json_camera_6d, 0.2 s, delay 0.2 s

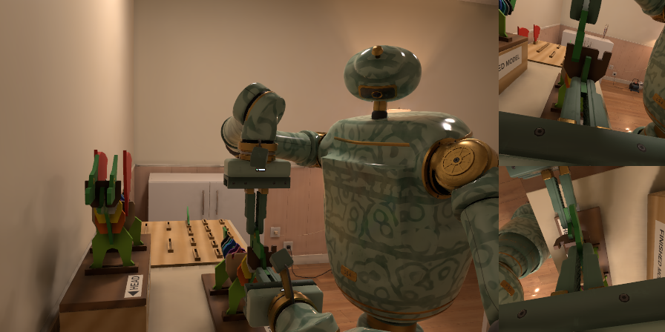R 10 109 658, -3 99 11, -97 -1 -24, 6. L 28 193 646, -24 -14 96, 97 1 24, 6. Base. Camera 428, 4 -99 -12
{"right": {"position": [0.010, 0.109, 0.658], "rotation": [0.235, 0.115, -0.965, -0.971, -0.008, -0.238], "gripper": 0.006}, "left": {"position": [0.028, 0.193, 0.646], "rotation": [0.044, -0.991, -0.129, 0.971, 0.012, 0.239], "gripper": 0.006}, "base": [0.000, 0.000, 0.000]}

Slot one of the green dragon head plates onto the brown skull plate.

{"right": {"position": [0.008, 0.134, 0.662], "rotation": [0.234, 0.115, -0.965, -0.972, -0.008, -0.237], "gripper": 0.000}, "left": {"position": [0.028, 0.192, 0.645], "rotation": [0.045, -0.990, -0.134, 0.971, 0.012, 0.239], "gripper": 0.000}, "base": [0.000, 0.000, 0.000]}
